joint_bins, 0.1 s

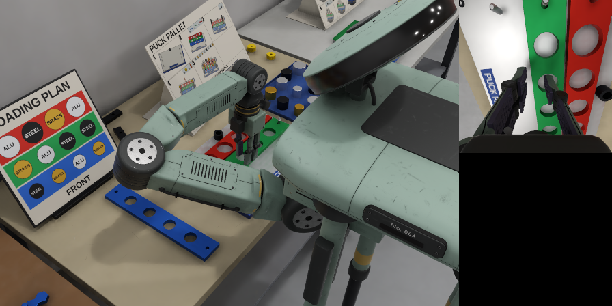R joints -43 105 70 137 65 92 -2, 486 -153 74, 1 0 -100, 100 -10 1, 27. Torso joints 617. Base. Camera -94 712 985, 44 -61 -66, -80 -60 1

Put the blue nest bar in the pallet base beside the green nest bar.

116 119 122 131 128 137 157 63 128 128 128 128
